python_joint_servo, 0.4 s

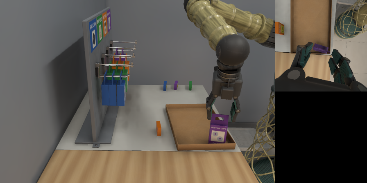R joints 111 15 67 82 -62 -91 -163, 772 30 135, -19 -17 -97, -67 74 0, 62. Torso joints 554. Camera 1418 489 522, -52 -76 -38, -83 56 -1
arm.servo_j([1.942, 0.258, 1.167, 1.427, -1.083, -1.587, -2.842])
arm.gripper.move(0.062)
torso.move(0.554)

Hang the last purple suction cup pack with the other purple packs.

arm.servo_j([1.919, 0.257, 1.156, 1.433, -1.099, -1.562, -2.837])
